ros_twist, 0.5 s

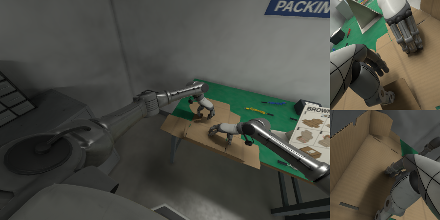R 639 -86 816, 1 3 -100, 16 99 3, 104, tips 9 -10 133, 25 112 135, 7 112 135, -11 113 131. L 749 46 850, 0 -1 -100, -12 99 -1, 45, tips 14 -20 134, 25 -81 135, 6 -82 135, -11 -82 132. Base. Head 27 45. Camera 126 35 1470, 63 32 -70, 45 -89 0

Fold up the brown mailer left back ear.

right_twist: {linear: {x: 0.000, y: 0.000, z: 0.000}, angular: {x: 0.00, y: 0.00, z: 0.00}}
right_gripper: {position: 0.104}
right_thumb: {thumb_x: 0.000, thumb_y: 0.000, thumb_z: 0.000}
right_index: {index_x: 0.000, index_y: 0.000, index_z: 0.000}
right_middle: {middle_x: 0.000, middle_y: 0.000, middle_z: 0.000}
right_ring: {ring_x: 0.000, ring_y: 0.000, ring_z: 0.000}
left_twist: {linear: {x: 0.000, y: -0.028, z: -0.041}, angular: {x: 0.02, y: 0.00, z: -0.03}}
left_gripper: {position: 0.043}
left_thumb: {thumb_x: 0.000, thumb_y: -0.002, thumb_z: -0.002}
left_index: {index_x: 0.000, index_y: 0.000, index_z: 0.000}
left_middle: {middle_x: 0.000, middle_y: 0.000, middle_z: 0.000}
left_ring: {ring_x: 0.000, ring_y: 0.000, ring_z: 0.000}
cmd_vel: {linear: {x: 0.000, y: 0.000}, angular: {z: 0.000}}
head: {pan: 0.00, tilt: 0.00}
